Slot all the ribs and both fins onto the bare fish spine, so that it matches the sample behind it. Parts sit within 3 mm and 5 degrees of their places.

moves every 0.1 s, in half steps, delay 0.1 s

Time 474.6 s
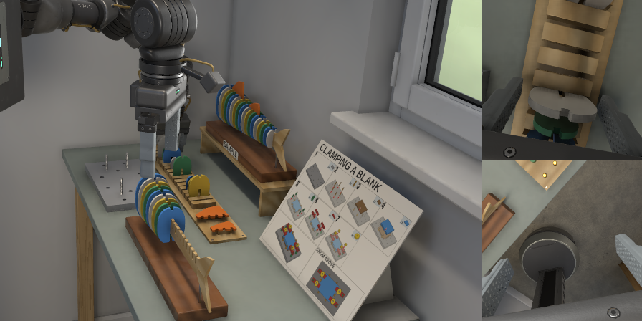C522 R474603498500600500481500402110e415523479 L453701764489596526593501538081e420590730

hold
L500500500500500500473
hold
hold
hold
hold
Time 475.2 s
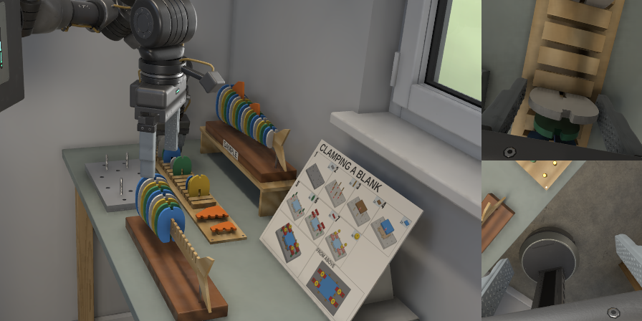C522 R474603498500600500481500402110e415523479 L453701764489596526593501538073e420591730

hold
L500492500
L500478500
L501452498500500500504
L500424491
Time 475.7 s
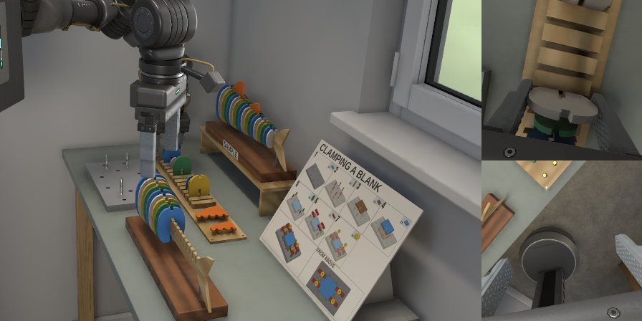C522 R474603499500600500481500402110e415523479 L453700764489596526593501538062e419590730

L501404474
L503400448
L509414422
L512432401
L514454389
